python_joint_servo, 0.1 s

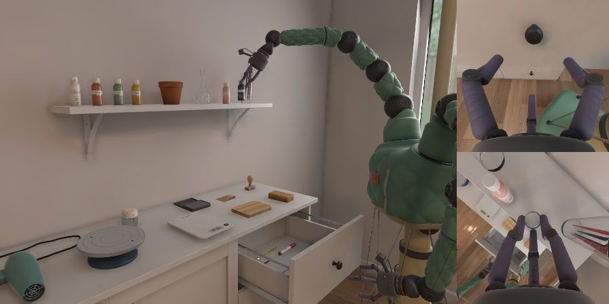R joints 0 24 5 63 -22 52 153, 722 -305 801, 57 -2 -82, 38 -88 28, 28. L joints 70 84 46 49 71 60 15, 318 163 58, 68 -68 -29, -51 -72 48, 102. Torso joints 368. Camera 787 1218 726, 1 -99 -17, -100 -1 0
right.servo_j([0.007, 0.420, 0.093, 1.107, -0.381, 0.916, 2.673])
right.gripper.move(0.028)
left.servo_j([1.218, 1.465, 0.803, 0.853, 1.243, 1.046, 0.258])
left.gripper.move(0.102)
torso.move(0.368)

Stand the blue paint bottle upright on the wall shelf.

right.servo_j([0.019, 0.424, 0.105, 1.117, -0.385, 0.882, 2.680])
right.gripper.move(0.000)
left.servo_j([1.219, 1.465, 0.803, 0.853, 1.242, 1.047, 0.258])
